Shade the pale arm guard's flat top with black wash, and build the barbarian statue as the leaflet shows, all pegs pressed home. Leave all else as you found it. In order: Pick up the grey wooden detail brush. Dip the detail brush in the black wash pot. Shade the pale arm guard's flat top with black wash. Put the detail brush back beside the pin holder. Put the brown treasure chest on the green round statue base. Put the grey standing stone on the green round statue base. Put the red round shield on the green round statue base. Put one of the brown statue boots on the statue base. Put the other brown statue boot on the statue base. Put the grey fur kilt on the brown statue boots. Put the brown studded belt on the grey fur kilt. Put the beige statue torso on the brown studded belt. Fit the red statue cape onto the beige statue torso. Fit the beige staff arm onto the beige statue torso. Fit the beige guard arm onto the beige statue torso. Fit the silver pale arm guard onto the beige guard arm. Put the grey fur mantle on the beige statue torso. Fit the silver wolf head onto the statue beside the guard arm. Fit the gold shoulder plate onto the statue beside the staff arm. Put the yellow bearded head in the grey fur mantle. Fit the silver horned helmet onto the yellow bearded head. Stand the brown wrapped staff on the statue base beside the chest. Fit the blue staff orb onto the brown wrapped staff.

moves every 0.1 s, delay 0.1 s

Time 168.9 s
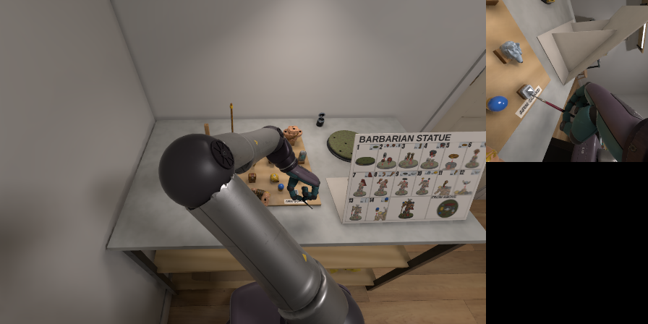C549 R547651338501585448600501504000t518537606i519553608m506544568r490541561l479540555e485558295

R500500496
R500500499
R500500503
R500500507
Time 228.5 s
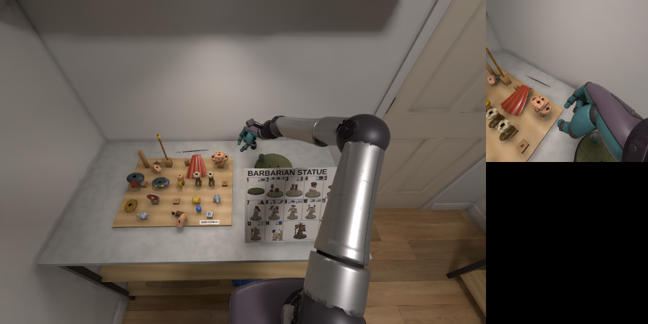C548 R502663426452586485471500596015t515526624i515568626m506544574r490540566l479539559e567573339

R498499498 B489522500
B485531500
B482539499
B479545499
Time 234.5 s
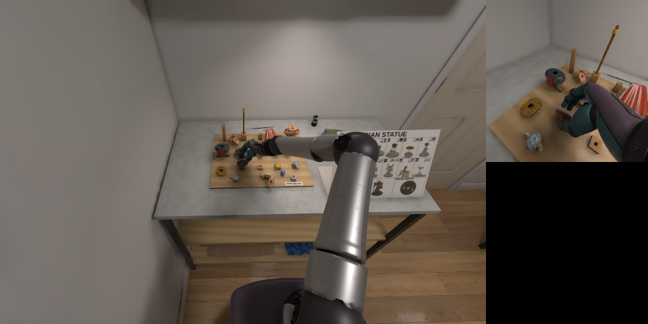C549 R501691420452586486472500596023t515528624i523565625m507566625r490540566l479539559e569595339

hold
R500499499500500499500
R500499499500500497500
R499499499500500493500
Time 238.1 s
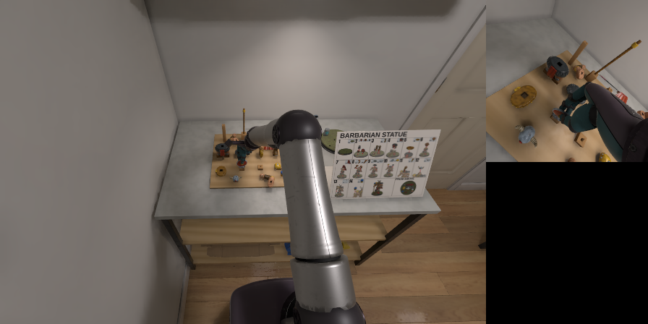C549 R501691420494599486474512596001t515538624i524554626m507553625r490540559l479540554e531578337

R501473499
R504461498501500500500r500501498l500501498
R515456496
R529461493500501500500
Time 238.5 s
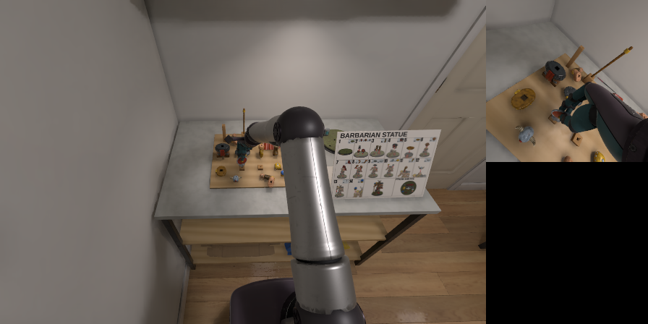C549 R501682419494599487474511596000t514538624i524552626m507553625r490541557l478541552e532572333

R544472492i497490496r500502499
R555483489500501500500
R559492488
R557496488501501500500
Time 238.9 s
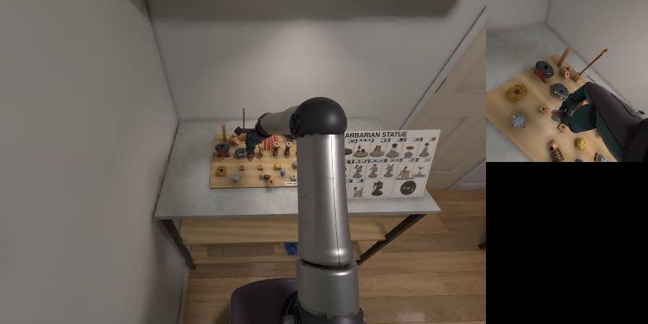C549 R516674417494599487475511596000t514538624i524552626m507554625r490543556l478542551e543565329

R546497490
R534499492
R520499495
R512499497t504517494m499492496
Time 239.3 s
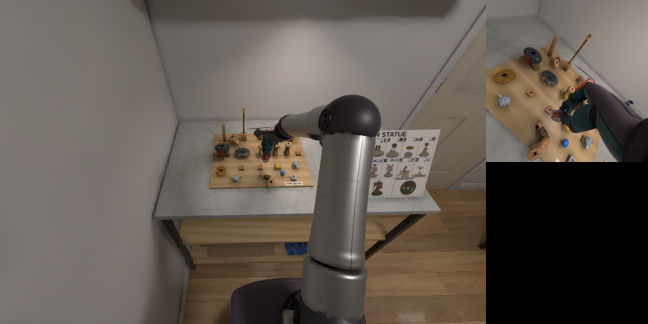C549 R530673414494599488476510596000t514538624i524552626m507554625r490543556l478542551e552564326

hold
hold
R501499499
hold
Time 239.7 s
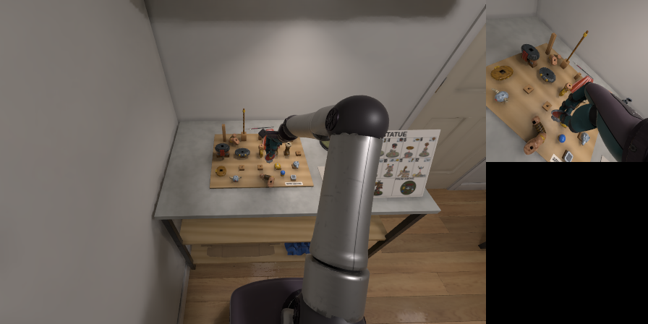C549 R532673414494599488476510596000t515538624i524552626m507553625r490543556l478542551e553563326

hold
B501498500
B505492500
B510482500
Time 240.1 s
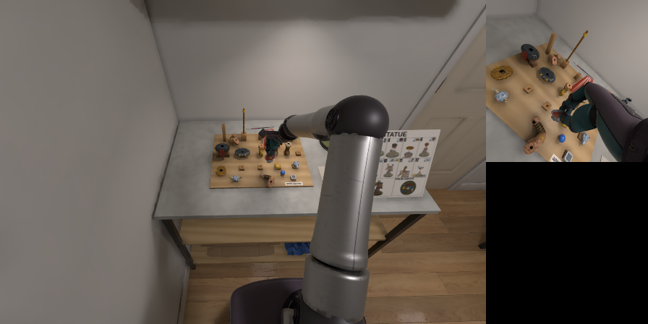C549 R533673415494599488476510596000t515538624i524552626m507553625r490543556l478542551e554563327

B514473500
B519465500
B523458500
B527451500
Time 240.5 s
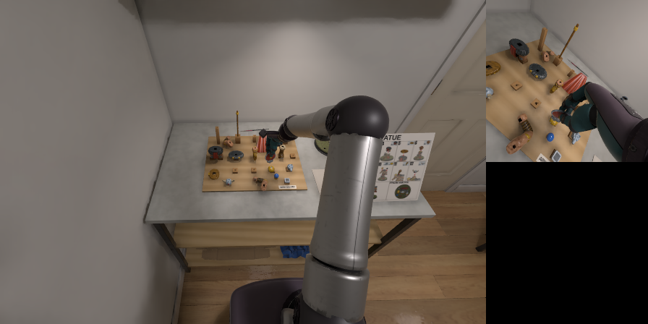C548 R535669419494599488475510596000t515538624i524552626m507553625r490543556l478542551e559560333

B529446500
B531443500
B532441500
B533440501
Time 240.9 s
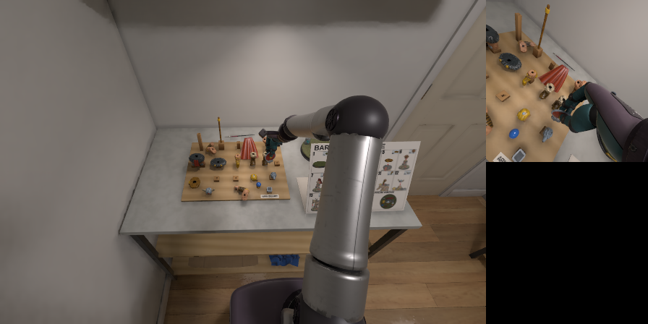C548 R539671422494599488476510597000t515538624i524552626m507553625r490543556l478542551e559561333

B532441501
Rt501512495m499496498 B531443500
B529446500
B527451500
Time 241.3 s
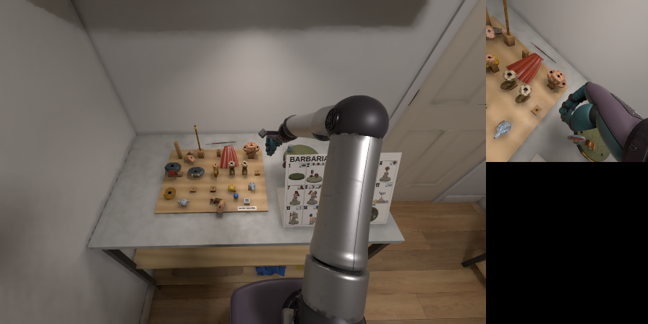C549 R535671417494599488476510596000t515543623i523550625m506550623r490543556l478542551e559561331

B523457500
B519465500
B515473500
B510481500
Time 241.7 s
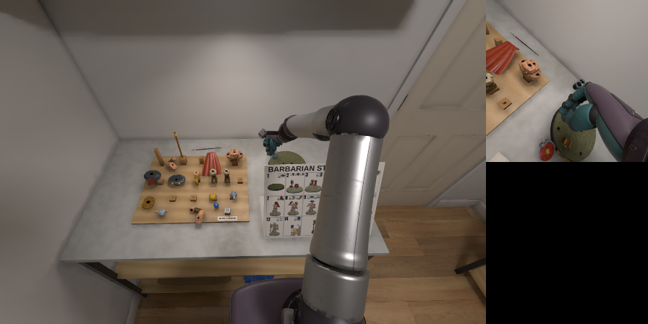C548 R533671416493599488474510596000t515543622i523550625m506550623r490543556l478542551e555561329

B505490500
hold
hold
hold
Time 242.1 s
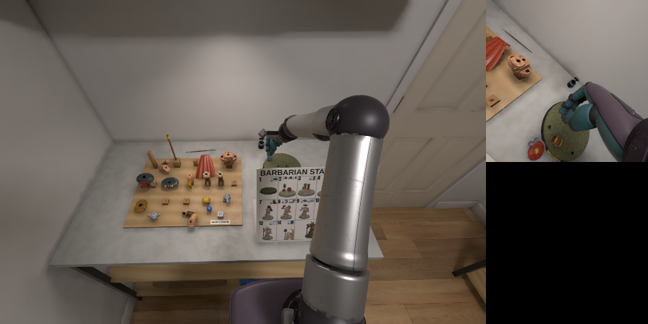C549 R529671415493599488476510597000t515543622i523550625m506550623r490543556l478542551e549561327

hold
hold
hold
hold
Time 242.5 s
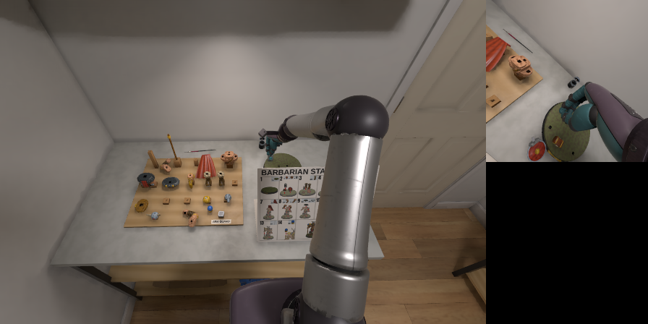C548 R530672414494599488475510596000t515543622i523550625m506550623r490543556l478542551e551563326

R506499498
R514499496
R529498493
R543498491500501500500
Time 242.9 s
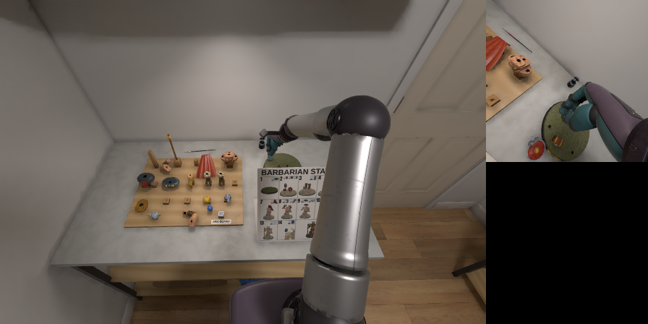C548 R532672413494599488475510596000t515543622i523550625m506550623r490543556l478542551e554562325

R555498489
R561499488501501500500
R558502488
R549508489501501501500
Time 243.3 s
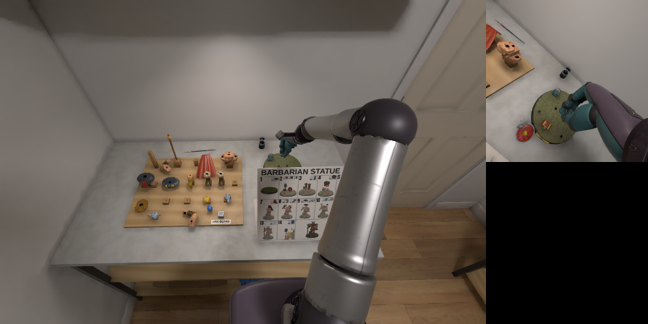C548 R552672410494599489476510597000t515543622i523550625m506550623r490543556l478542551e566563321

R533520492
R520531495
R508533497
R503528499
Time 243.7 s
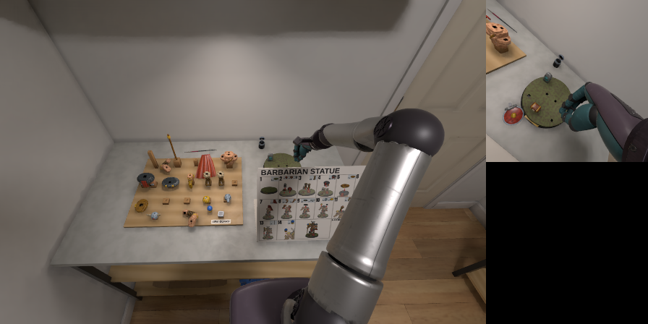C548 R561679408493599489477509597000t515543622i523550625m506550623r490543556l478542551e574568322

R500519499
R500511499
hold
hold
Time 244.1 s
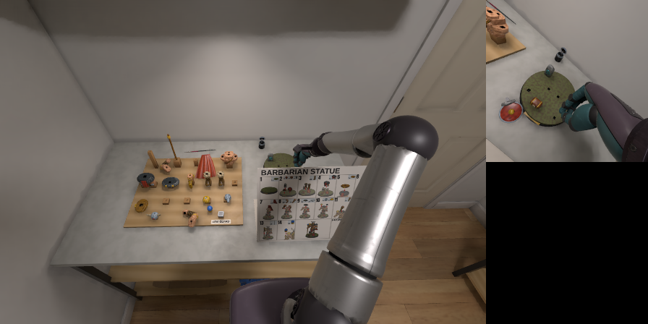C549 R561686409493599489478509597000t515543622i523550625m506550623r490543556l478542551e574572324

R499500499
hold
hold
hold
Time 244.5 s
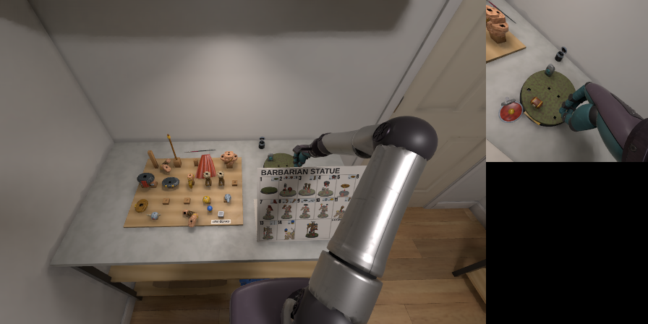C548 R561686408493599489477509597000t515543622i523550625m506550623r490543556l478542551e575572323

hold
hold
hold
R499499500500499500500
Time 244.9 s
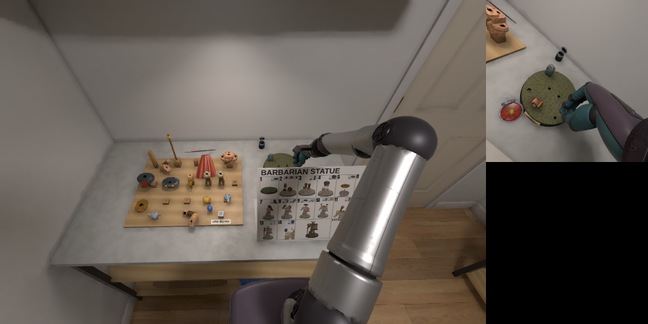C548 R561686408493599489477509597000t515543622i523550625m506550623r490543556l478542551e575572323

R498499502500496499500
R497499505500491499500
R496499507500486499500
R496499510500482499500
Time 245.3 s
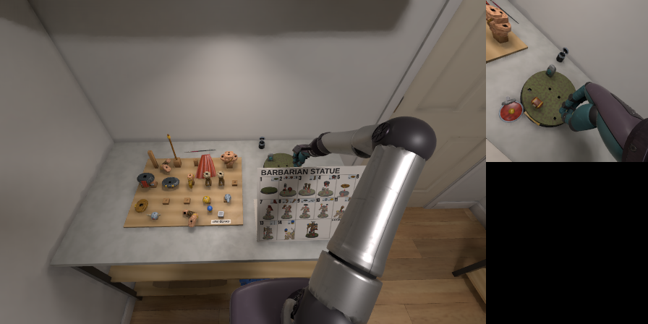C548 R560686409495599488469509595000t515543622i523550625m506550623r490543556l478542551e576574324

R495499511500479499500
R494499512500477499500
R493499511500476499500
R491500506500476499500
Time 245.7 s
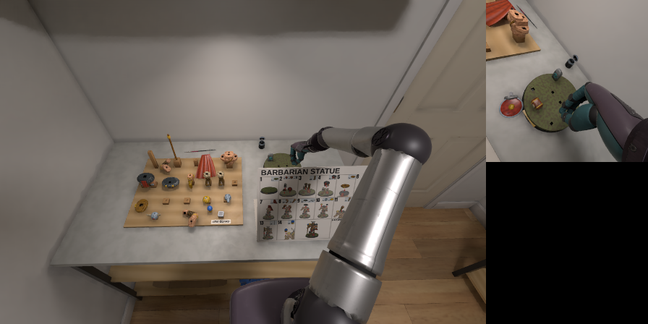C548 R558686413499599487446510584000t515543622i523550625m506550623r490543556l478542551e579580327

R490499501500476499500
R490499494500476499500
R492499490500477498500
R494499486500477498500
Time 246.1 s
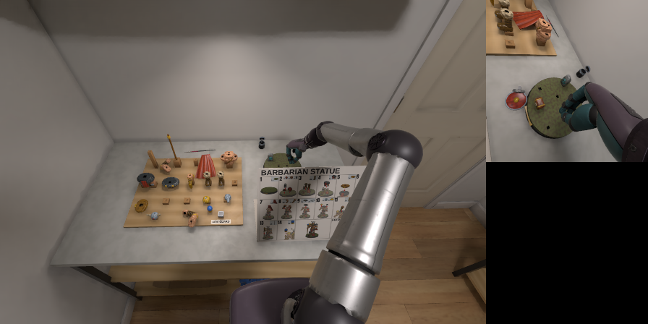C549 R555687414504599488426511566000t515543622i523550625m506550623r490543556l478542551e579586330

R496499485500477499500
R497499484501476499500
R498499485501476499500
R497499484501476499500
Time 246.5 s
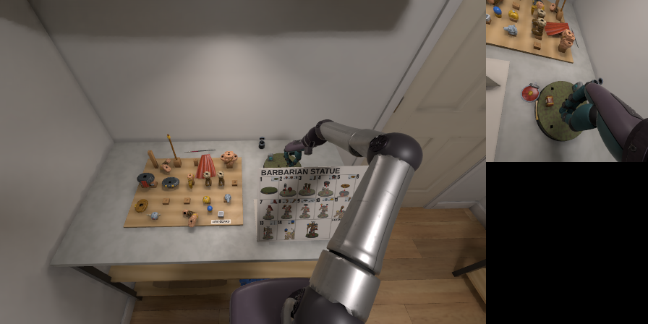C549 R555687410509599490411512544000t515543622i523550625m506550623r490543556l478542551e581588330

R497499485500476499500
R497500484500476499500
R498500484500476499500
R498500484501476499500
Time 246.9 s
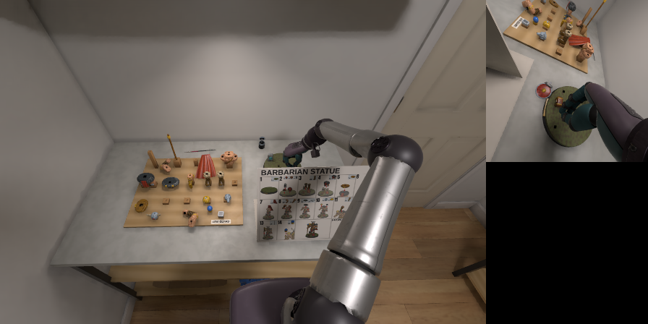C548 R554686403513599494402513516000t515543622i523550625m506550623r490543556l478542551e582588329

R498499484501476499500
R498499484501476499500
R497499484501477499500
R498499484501477499500
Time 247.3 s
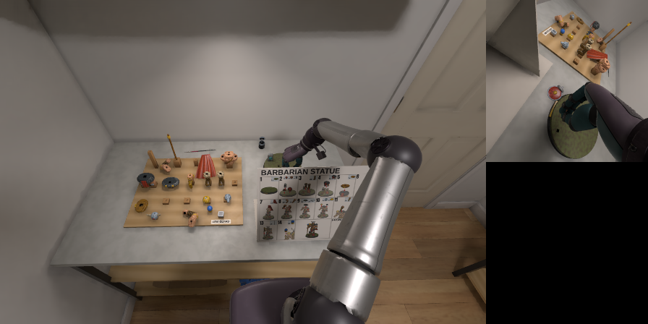C549 R553687401515599499401514493000t515543622i523550625m506550623r490543556l478542551e581589330

R498499484501476499500
R498500484501476499500
R498502484501476500500
R499505487501476500500
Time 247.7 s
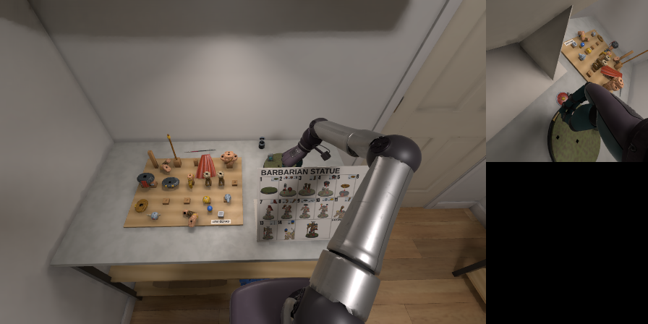C548 R553686394515599505407516466000t515543622i523550625m506550623r490543556l478542551e581588329

R499509490501477500500
R499511494501478500500
R500511497501481499500
R500511498501486499500
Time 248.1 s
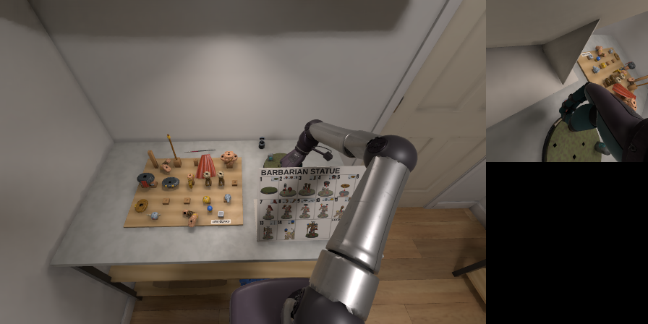C548 R552689392513599510421517441000t515543622i523550625m506550623r490543556l478542551e580590331

R500511499501491500500
R500509499
R500506499500498500500
R500503499
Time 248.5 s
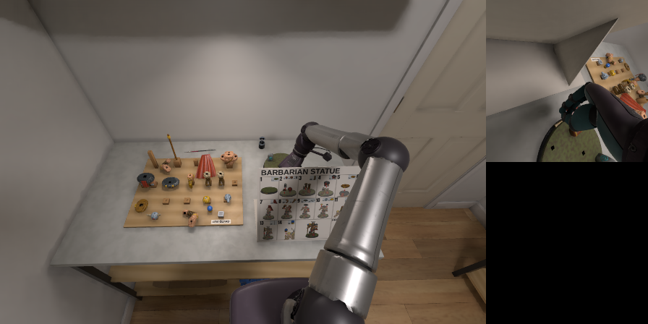C549 R552694393512599512426517435000t515543622i523550625m506550623r490543556l478542551e578594333

hold
hold
hold
R500504499
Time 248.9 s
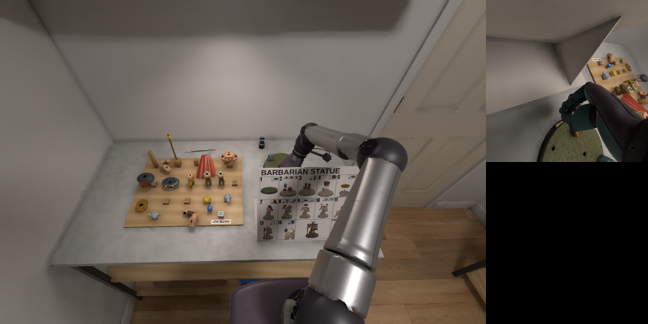C549 R552694393513599512426517435000t515543622i523550625m506550623r490543556l478542551e578594334

R500510499
R500516499
R500520499
R500521500
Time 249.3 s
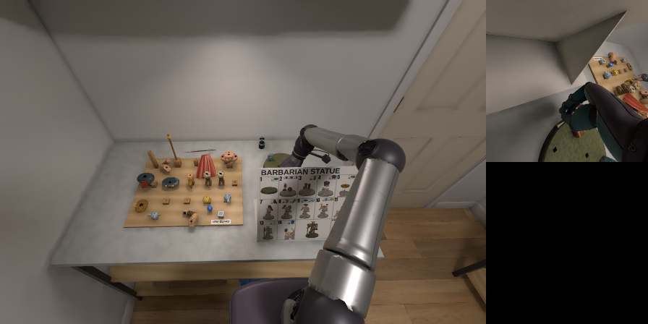C548 R553698392512599511426517434000t515543622i523550625m506550623r490543556l478542551e579596333

R500520501
R500513504
R500508507
R500502510
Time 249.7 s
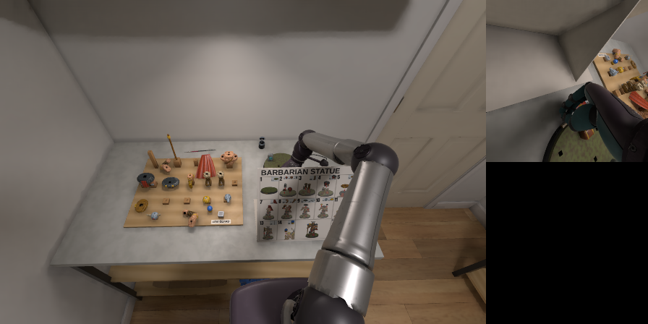C549 R552704394513599511426517435000t515543622i523550625m506550623r490543556l478542551e577601336

R499501510
R499500511
R499499512
R498500514t502511496
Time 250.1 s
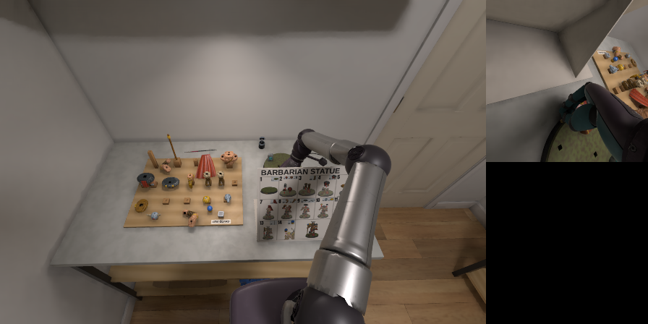C548 R553703395513599511427517434000t515544622i523550625m506552624r490543556l478542551e576603337

R498501516
R498501515
R499500514
R499500511
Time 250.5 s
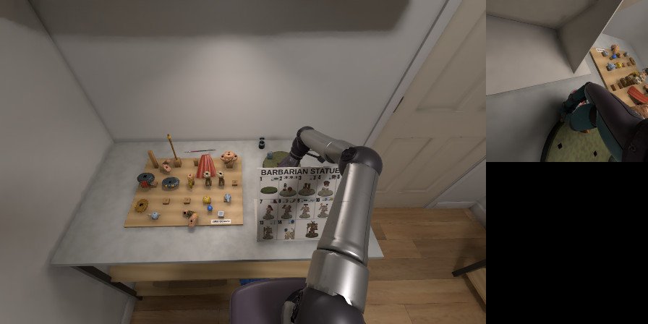C548 R552703401512599511427516434000t515544622i523550625m506552624r490543556l478542551e573607339

R500500509
hold
Ri498492497
R499497500
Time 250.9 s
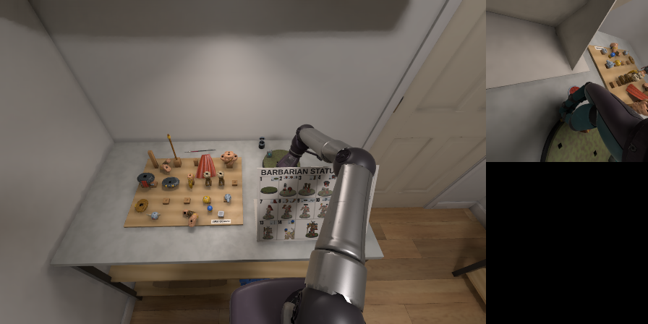C548 R552703402512599511427516434000t515544622i523550625m506553624r490543556l478542551e572608340

R499493497
R496488493500500501500
R491485489499499502500m500493497
R484485485496498504500
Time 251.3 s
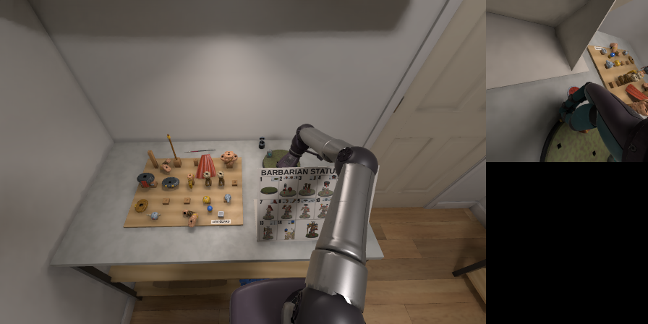C549 R551702403512599511426516435000t515544623i523550625m506551624r490543556l478542551e572606340

R478487485495497506500
R474489485493496507500t502512495
R473490486493496507500
R477491488494497506500
